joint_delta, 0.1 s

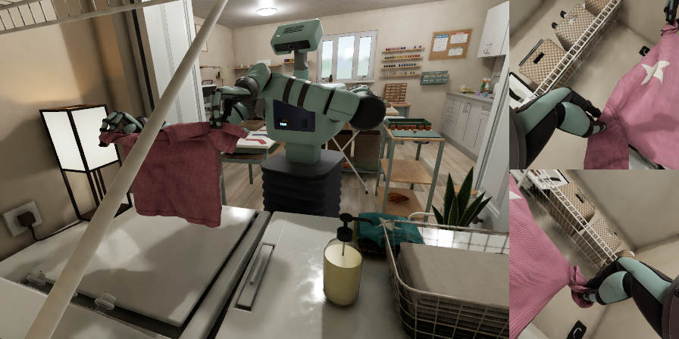R joints 52 36 -19 79 6 -16 47, 719 -212 350, 90 23 -37, 35 10 93, 0, tips 13 31 106, 18 41 105, 6 42 106. L joints 84 40 -53 100 53 -103 95, 605 69 375, 60 10 -79, -80 6 -60, 0, tips 13 -30 105, 19 -44 106, 2 -40 106. Torso joints 344. Base. Camera 1015 464 470, -76 -55 -35, -57 82 -6

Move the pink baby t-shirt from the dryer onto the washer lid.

R524484486438488545486500t504529486i497481490m499491495 L496495484467450533485500t502473487i496518492m503509495 B500500500
